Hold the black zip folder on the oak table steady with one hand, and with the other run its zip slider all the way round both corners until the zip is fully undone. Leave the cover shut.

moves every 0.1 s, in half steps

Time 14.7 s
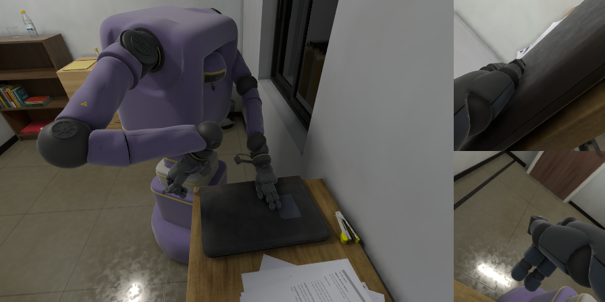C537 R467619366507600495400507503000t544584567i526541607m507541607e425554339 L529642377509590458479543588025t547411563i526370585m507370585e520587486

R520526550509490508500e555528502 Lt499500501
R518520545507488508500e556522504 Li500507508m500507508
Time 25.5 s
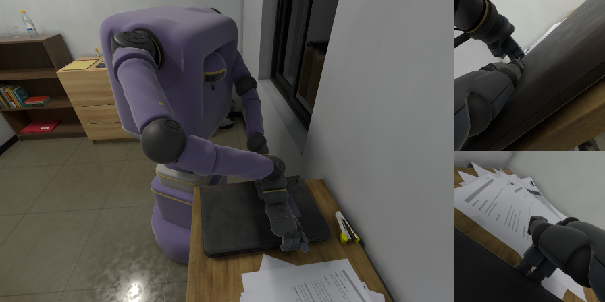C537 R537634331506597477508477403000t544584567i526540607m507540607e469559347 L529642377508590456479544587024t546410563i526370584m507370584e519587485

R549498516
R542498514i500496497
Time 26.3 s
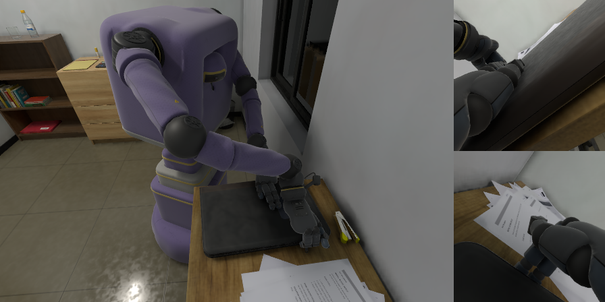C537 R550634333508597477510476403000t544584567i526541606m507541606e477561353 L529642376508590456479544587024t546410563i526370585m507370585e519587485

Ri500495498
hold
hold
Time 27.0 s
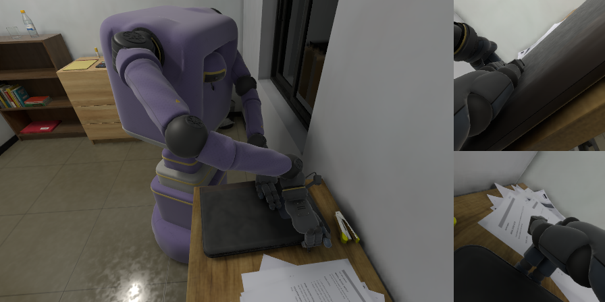C537 R551634333509597477512476404000t544584567i526540607m507540607e478561353 L529642377508590456479544587024t546410563i526370585m507370585e519587485

R523500512502490499500
R529498512502488499500
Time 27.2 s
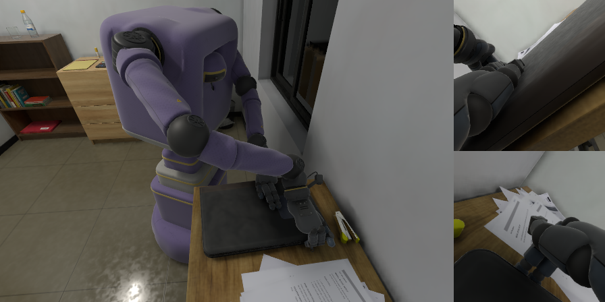C537 R553634334510597477514476404000t544584567i526540607m507540607e479561354 L529642377508590456479544587024t546410563i526370585m507370584e519587485

R533498513499488498500 Lm500508509
R536500514499486498500
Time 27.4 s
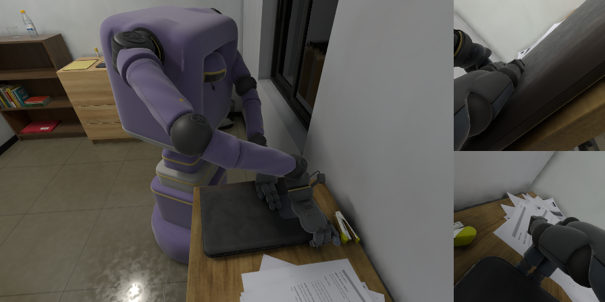C537 R557634334511597477518475405000t544584567i526540607m507540607e480561355 L529642377508590456479544587024t546410563i526370585m507370584e519587485

R535500512501486497500
R529498512501488497500
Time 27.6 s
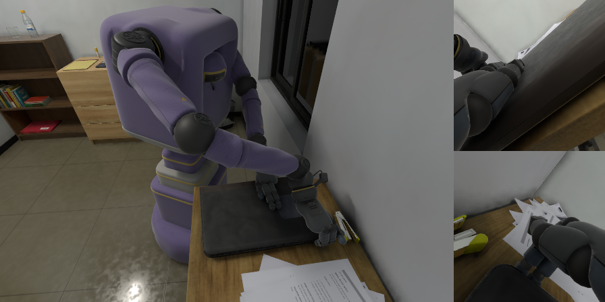C537 R561634335513597478523476406000t544584567i526540607m507540607e482562356 L529642377508590456479544587024t546410563i526370585m507370585e519587485

R523498512502486499500
R518500511502478499500
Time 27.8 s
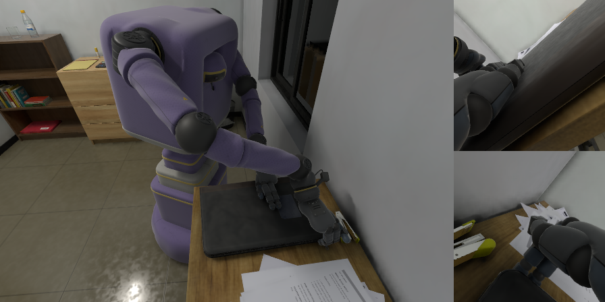C537 R562634335514597479526476406000t544584567i526540607m507540607e482561357 L529642377508590456479544587024t546410563i526370585m507370585e519587485

R516500510502470499500m500496498
R512500511502464499500i500496498
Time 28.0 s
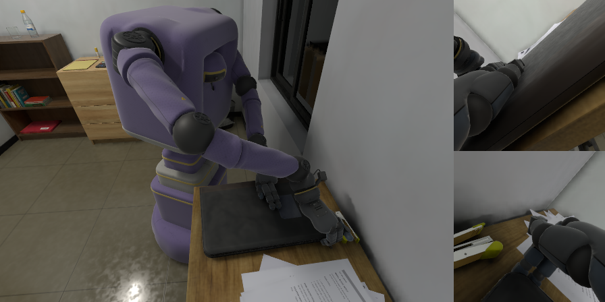C537 R564634335516597481538476411000t544584567i526540607m507540607e481561356 L529642377508590456479544587024t546410563i526370585m507370585e519587485

R510500512500462500500
R510498513501460502500
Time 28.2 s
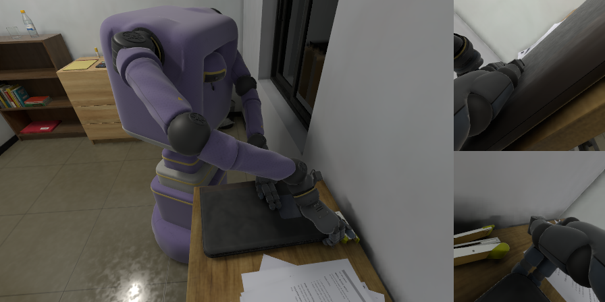C537 R565634336519597483550476417000t544584567i526540607m507540607e479560354 L529642377508590456479544587024t546410563i526370585m507370585e519587485

R510498513503460501500
R509500514503460501500i500497498
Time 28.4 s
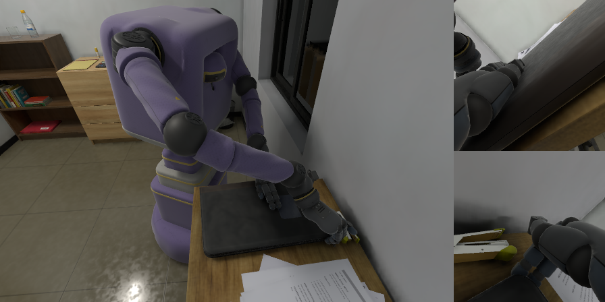C537 R566634337520597486559477422000t544584567i526540607m507540607e478559352 L529642377508590456479544587024t546410563i526370585m507370585e519587485

R506500513502460499500m500497498
R504500513502460499500
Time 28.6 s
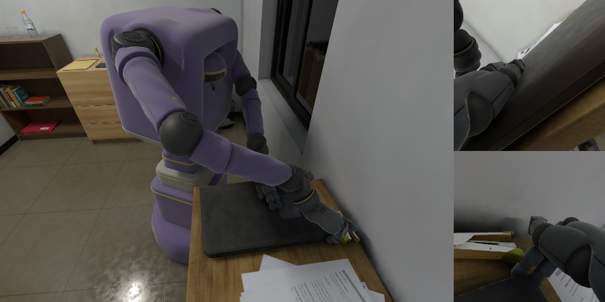C537 R567634338522597490572477434000t544584567i526540606m507540606e476558351 L529642377508590456479544587024t546410563i526370585m507370585e519587485

R504498513501460502500
R505498515501460502500
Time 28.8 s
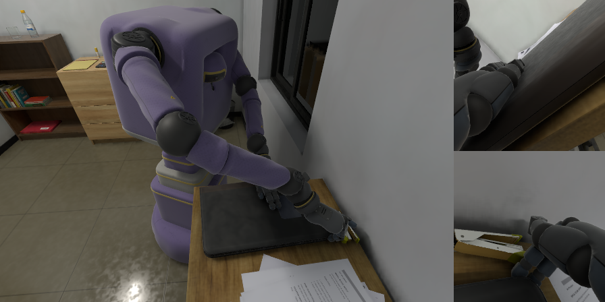C537 R568634339522597493581478445000t544584567i526540606m507540606e475557350 L529642377508590456479544587024t546410563i526370585m507370585e519587485

R502500514501460502500
R500500513500460500500
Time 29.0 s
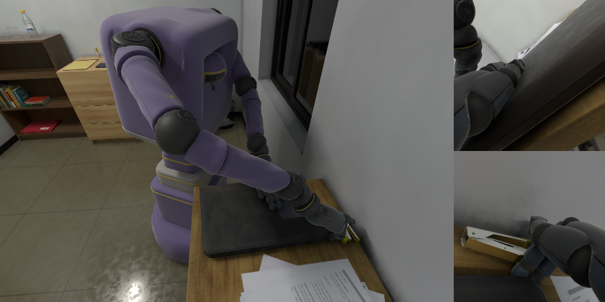C537 R568634340522597496588478457000t544584567i526540606m507540606e474556349 L529642377508590456479544587024t546410563i526370585m507370585e519587485

R500498515502460499500
R500500515503460501500
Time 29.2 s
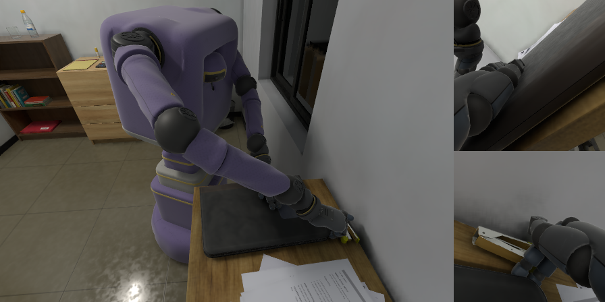C537 R569634341523597500593478470000t544584567i526540606m507540606e475554349 L529642377508590456479544587024t546410563i526370585m507370585e519587485

R498500515501462502500i500498499
R498498513499464503500m500498499
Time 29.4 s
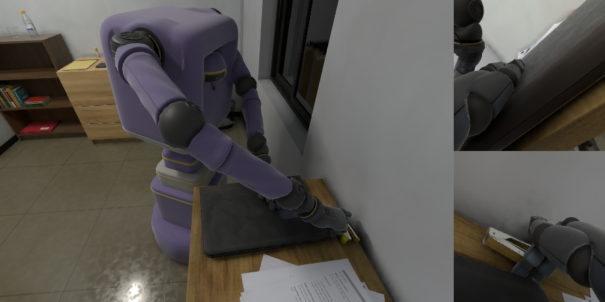C537 R569634343522598503596479483000t544584567i526540606m507540606e477552350 L529642377508590456479544587024t546410563i526370585m507370585e519587485

R496498514501470502500
R495498516501484502500
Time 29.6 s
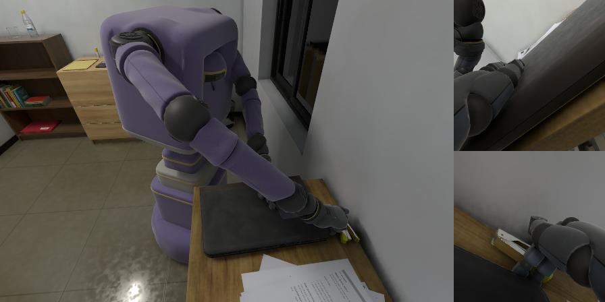C537 R569634344521598505598480492000t544584567i526540606m507540606e480549351 L529642377508590456479544587024t546410563i526370585m507370585e519587485

R494498523501492502500i500499500m500499500
R493498531499494503500
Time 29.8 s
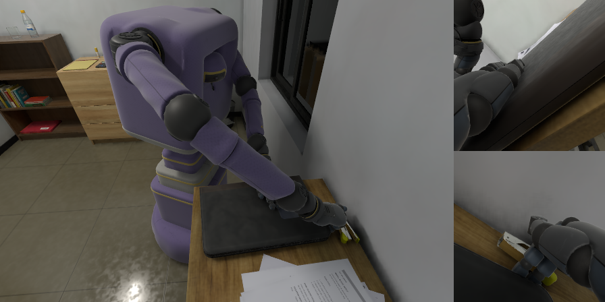C537 R568634346520598506598480495000t544584567i526541607m507541607e480548351 L529642377508590456479544587024t546410563i526370585m507370585e519587485

R494500540499494504500
R493500544499494504500
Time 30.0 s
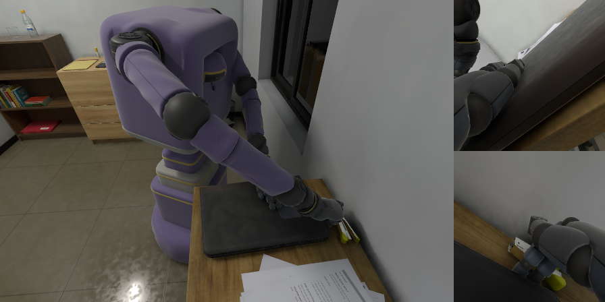C537 R568634350518598506598482497000t544584567i526541607m507541607e480547351 L529642377508590456479544587024t546410563i526370585m507370585e519587485

R491500551499492504500
R490498555499490504500 Li500507508
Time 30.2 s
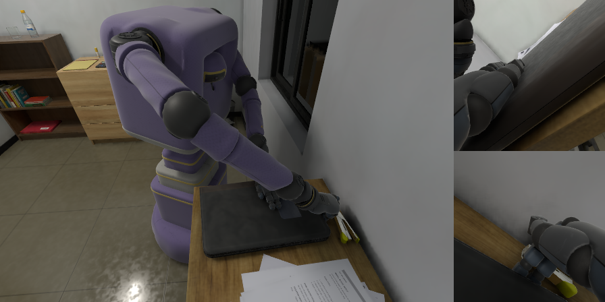C537 R567634356517598506599483501000t544584567i526541607m507541607e480547350 L529642377508590456479544587024t546410563i526370585m507370585e519587485

R489498560500492506500
R490500562500496506500
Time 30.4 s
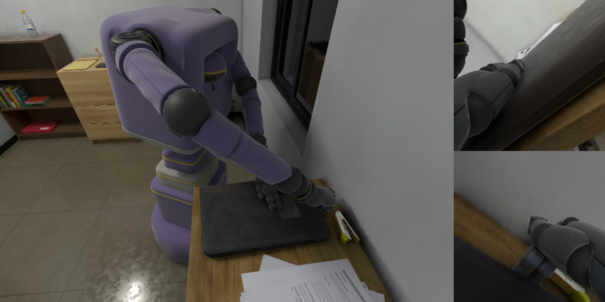C537 R566634362515599506599485504000t544584567i526541607m507541607e480545350 L529642377508590456479544587024t546410563i526370585m507370585e519587485

R491500564500500506500 Lm500507508
R488498562498500507500 Li500506507m500507507
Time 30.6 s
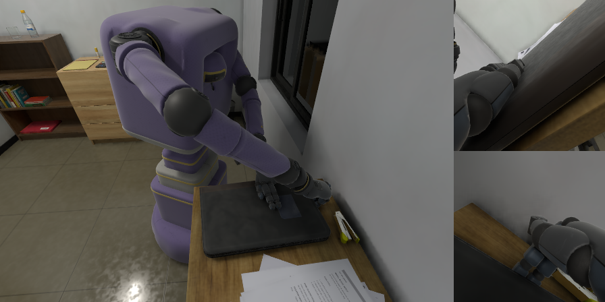C537 R565634368513599506599487503000t544584567i526541607m507541607e481545351 L529642377508590456479544587025t546410563i526370585m507370585e519587485

R488498562498500507500
R490500562500500506500
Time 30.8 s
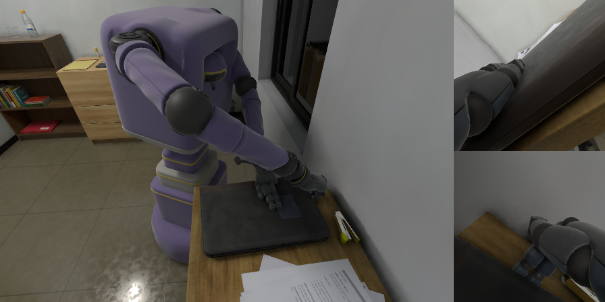C537 R564634374510599505599489504000t544584567i526541607m507541607e481545351 L529642377508590456479544587025t546410563i526370585m507370585e519587485

R490500562500500506500m500497498
R491498557499502504500 Lm500506507
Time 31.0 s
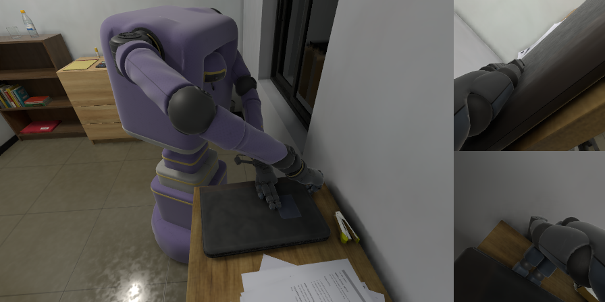C537 R564634379509599505600491504000t544584567i526541607m507541607e483545352 L529642377508590457479544587025t546410563i526370585m507370584e519587485

R491498551499502504500
R490500543499500504500i500498498
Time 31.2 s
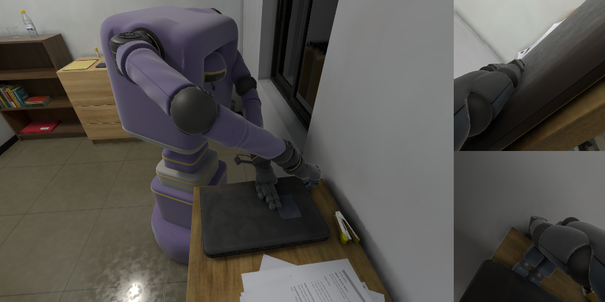C537 R563633385507600504600493503000t544584567i526541607m507541607e483546353 L529642377508590457479544587024t546410563i526370585m507370585e519587485

R492498536499500504500i500497498 Lm500508508
R493498531 Lm500507507
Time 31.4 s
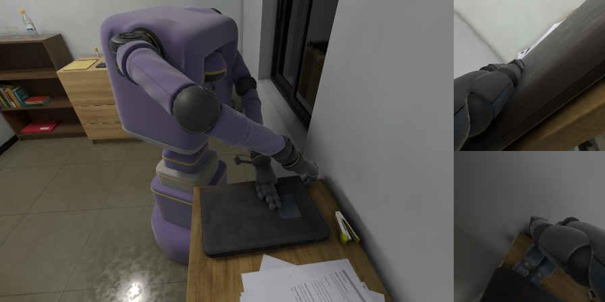C537 R562633388506600504600494503000t544584567i526541607m507541607e485546354 L529642377508590456479544587024t546410563i526370585m507370585e518587485

R493498525 Li500506506
R495500518501500502500 Li500507507
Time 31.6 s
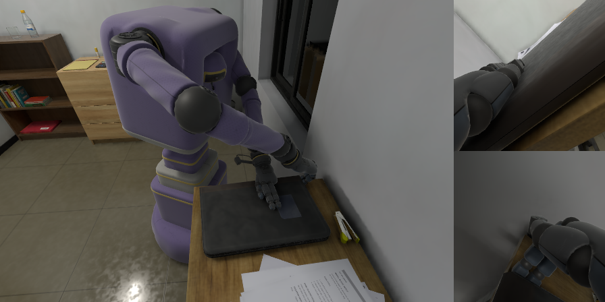C537 R562633390506600504600494503000t544584567i526541607m507541607e485546354 L529642377508590457479544587025t546410563i526370584m507370584e518587485

R495498512 Li500506506m500507507
Li500507507m500508508
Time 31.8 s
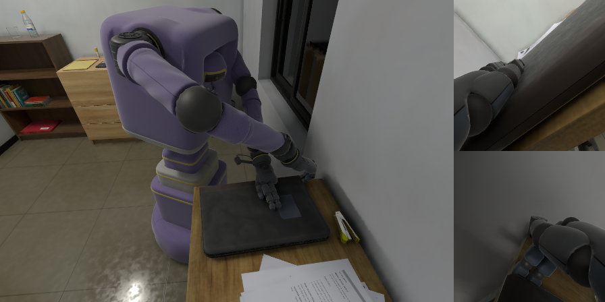C537 R562633391505600504600495503000t544584567i526541607m507541607e485546354 L529642377508590457479544587024t546410563i526370584m507370584e519587485

Rm500496498
Li500508508
Ri500496498 Lm500509509
R497498503 Li500508508
R497498505 Li500509509
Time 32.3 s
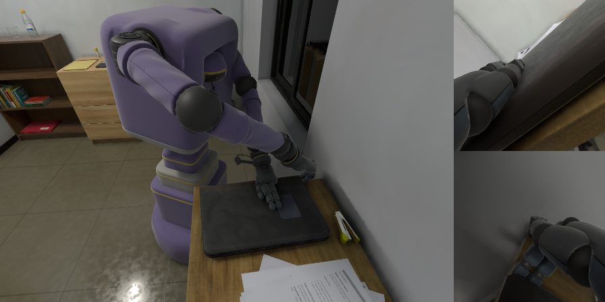C537 R562633391505600504600495503000t544584567i526541607m507541607e485546354 L529642376508590457479544587024t546410563i526370584m507370584e519587485

R496498508e498510501
R497498509e496514499 Lm500509509
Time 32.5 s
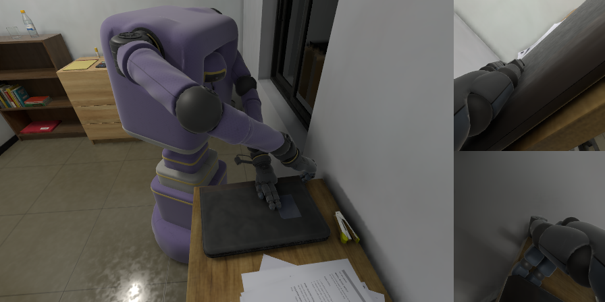C537 R562633392505600504600495504000t544584567i526541607m507541607e485547354 L529642376508590456479544587024t546410563i526371584m507371584e518587485

R496498508m500496498e496512499
R496500508i500496499 Lm500509510
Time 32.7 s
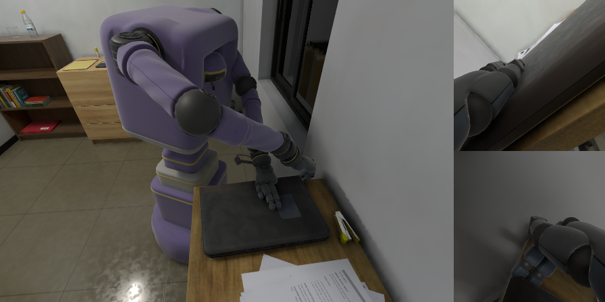C537 R562633392505600504600495503000t544584567i526541607m507541607e485548354 L529642376508590456479544587024t546410563i526371585m507371585e518587485

R494498508
R495498510 Li500509509
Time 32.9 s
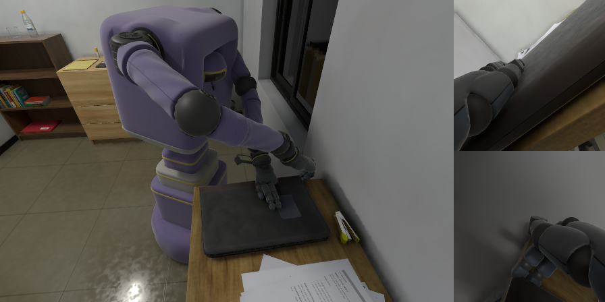C537 R562633393505600504600495503000t544584567i526541607m507541607e485548354 L529642376508590456479544587024t546410563i526370585m507370585e518587485

Li500508509m500509509
R495500512m500495498 Lm500508509
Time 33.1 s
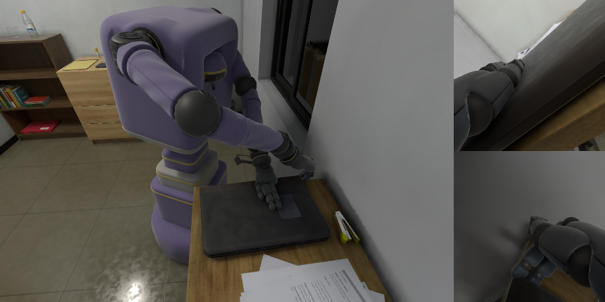C537 R562633393505600503600495503000t544584567i526541607m507541607e485548354 L529642376508590456479544587024t546410563i526371585m507371585e518587485

R496500514
R498498501500500500500 L498498501500500500500
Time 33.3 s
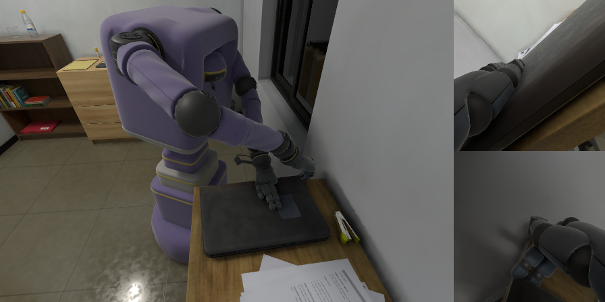C537 R562633393505600503600494503000t544584567i526541607m507541607e485548354 L529642376508590456479544587024t546410563i526370585m507370585e518587485

Ri500498499 Li500507508m500508508
Ri500500499 Lt500500501i500507507m500507507
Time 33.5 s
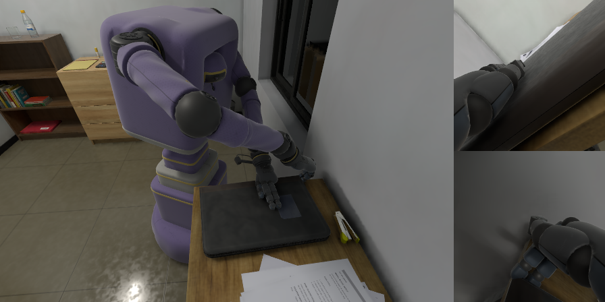C537 R562634393505600503600494504000t544584567i526540607m507540607e485548354 L530641376508588454479547586021t546411564i526373589m507373589e518588486

Lt503500500i500504503m500504504
Rm500497498 Lt504501499i500503503m500504503
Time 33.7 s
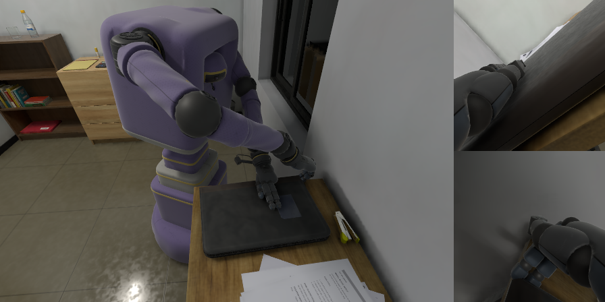C537 R562634393505600503600494504000t544584567i526540607m507540607e485548354 L530641376508589454479546586021t547411564i526374589m507374589e518588486

Lt504501499i500502502m500503503
Lt503501499i500503503
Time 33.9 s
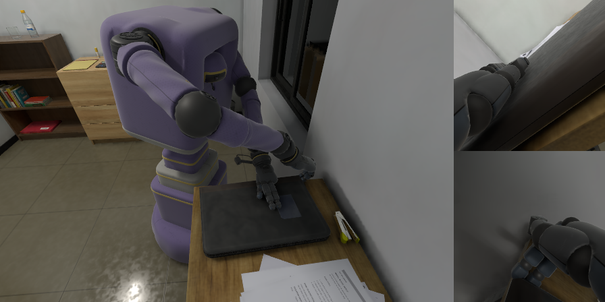C537 R562634393505600503600494504000t544584567i526540607m507540607e485548354 L530641376508589455479546586023t552413564i526373588m507373588e518588486

R496494501 L499502504t498499500i500503503m500503503
R498488501 L499498504t499500500i500503503
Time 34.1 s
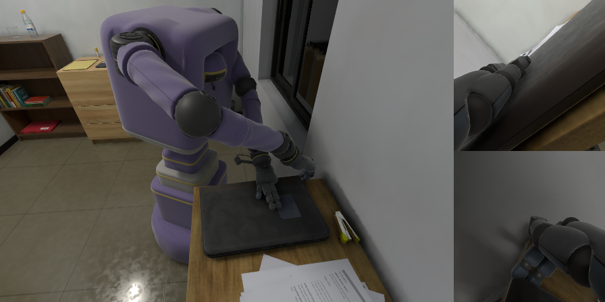C537 R562633393505600503600495504000t544584567i526541607m507541607e484548354 L530641376508589455479546586024t554413563i526373588m507373588e518588486

R501478502 L499490504t499499500i500502502m500502502
R503468501 L499484504t499500500i500501501
